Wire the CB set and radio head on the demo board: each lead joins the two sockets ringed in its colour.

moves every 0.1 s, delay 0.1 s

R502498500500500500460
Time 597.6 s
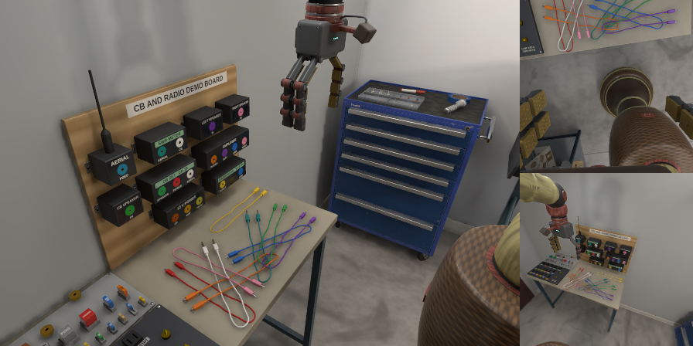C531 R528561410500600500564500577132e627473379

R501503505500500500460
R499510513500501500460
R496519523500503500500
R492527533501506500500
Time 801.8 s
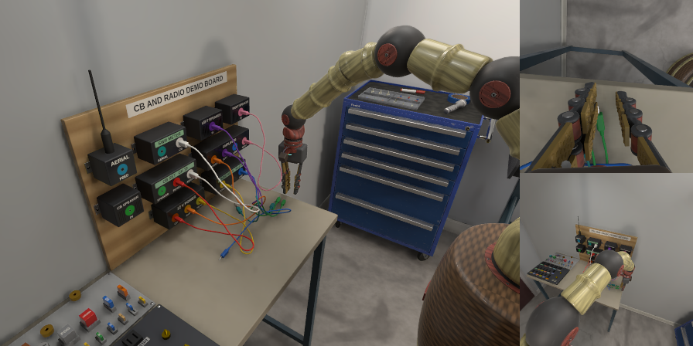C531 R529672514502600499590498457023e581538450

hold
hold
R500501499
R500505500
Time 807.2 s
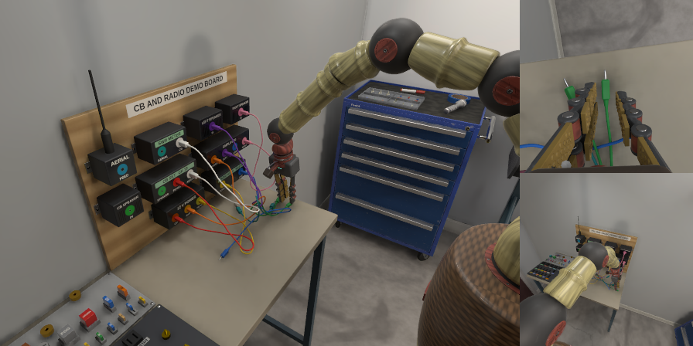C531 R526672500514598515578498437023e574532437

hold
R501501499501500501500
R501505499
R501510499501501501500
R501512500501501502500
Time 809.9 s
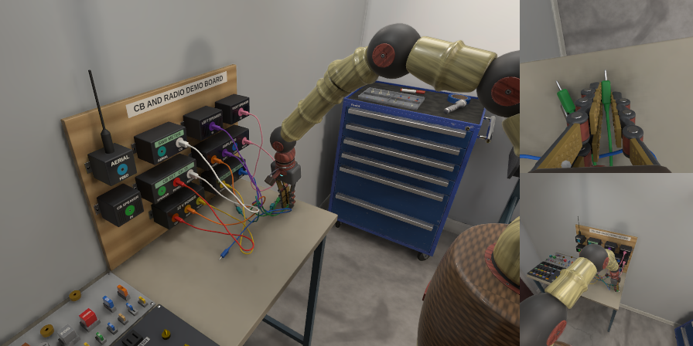C531 R527678499512598517577502437010e574535438

R527479486
R535480477
R539482468
R536479460
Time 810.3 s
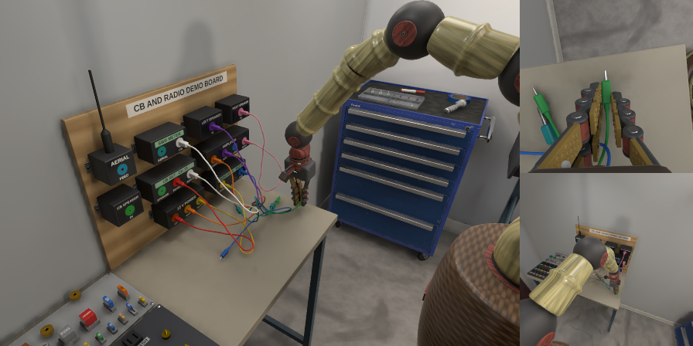C531 R541670490511598517577503437010e583521432

R528473456
R514465455
R502458456
R494454457
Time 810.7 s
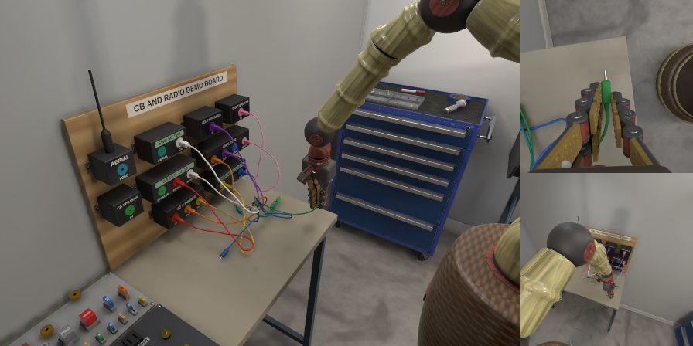C531 R548657472511598518577503437010e590506418

R491454458
R486454460498498499500
R480454462498495499500
R473457465497489499500
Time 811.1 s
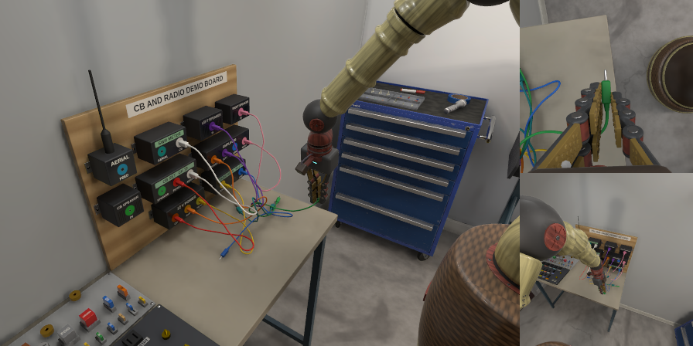C531 R543639455511598518579502439010e596495404

R467459467496482500500
R464461469496475500500
R462462471496470500500
R461464471496468500500
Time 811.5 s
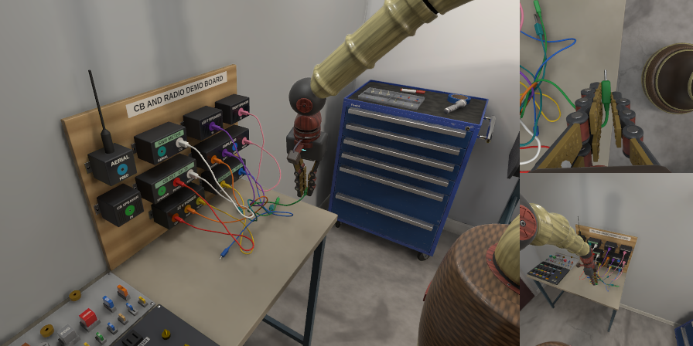C531 R531625444507598517592499462010e598490397

R459465471496467501500
R455471474497466501500
R451479477498466501500
R447490481499466501500
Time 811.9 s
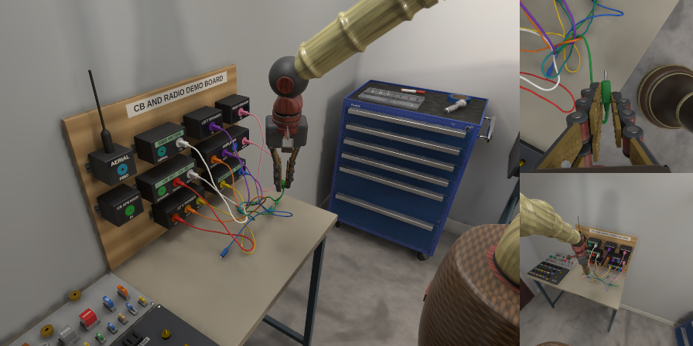C531 R511612431499599514599499514010e595488391

R444497485499467502500
R443501487500468502500
R443502488501468502500
R444505491501468503500
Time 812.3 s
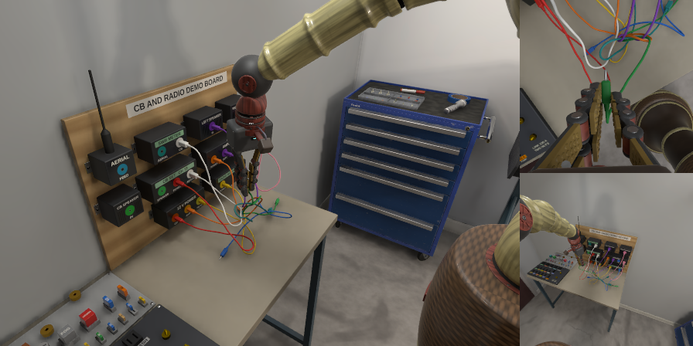C531 R487613426493599512583499556010e582495391

R445510496501469503500
R447518506502475503500
R449524514502483502500
R452526522501491502500
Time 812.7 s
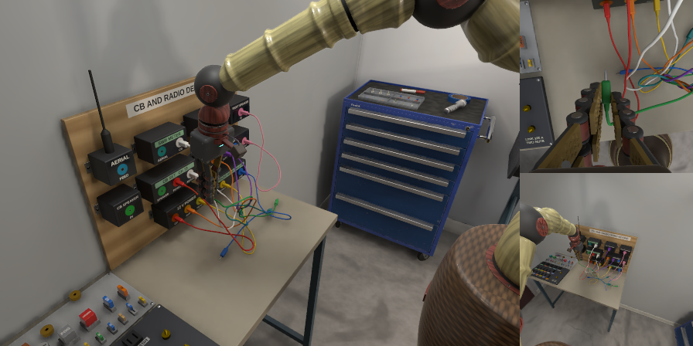C531 R465620427487599511558499582010e567508395

R455522526
R462515525
R468507522
R476500517
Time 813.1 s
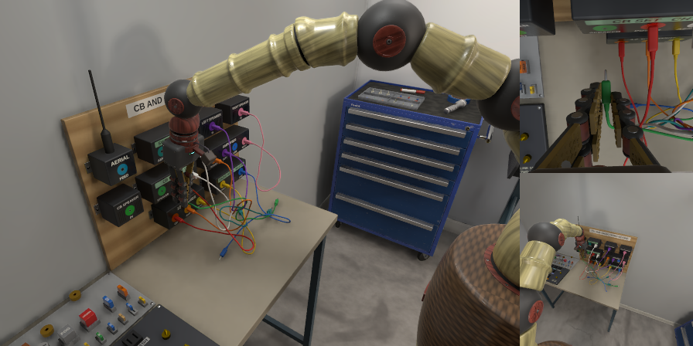C531 R447628436486599510555499583010e554524401

R484498513
R492498507
hold
hold
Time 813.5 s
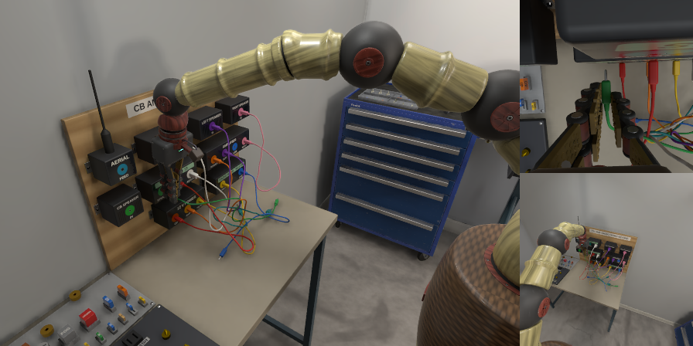C531 R442628440485598510555499583010e551529403

hold
hold
hold
R502499501
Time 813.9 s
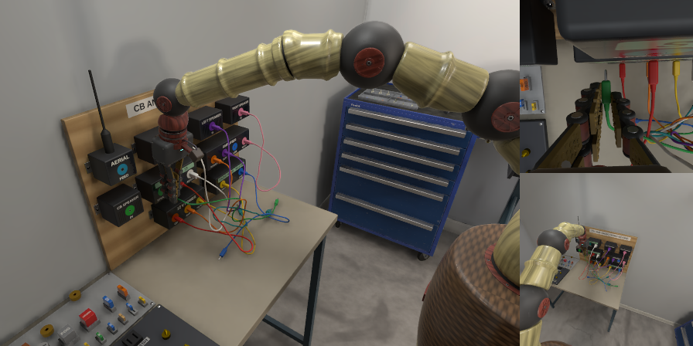C531 R443628440485598511555499583010e551530403

hold
hold
hold
R502496501500499501500
R501496502
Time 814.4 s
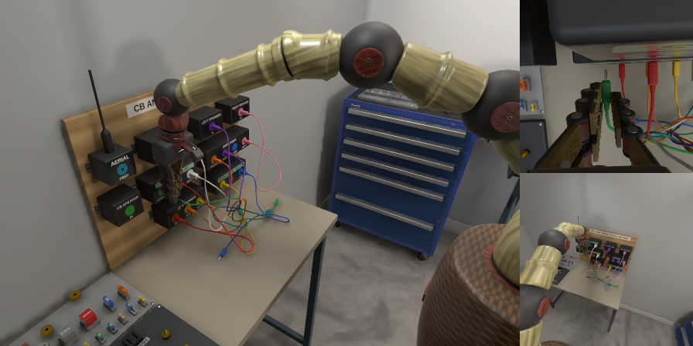C531 R443628440485598511555499583010e551530403

R498496504
R495497505
R493497506501499501500
R492497506501499502500
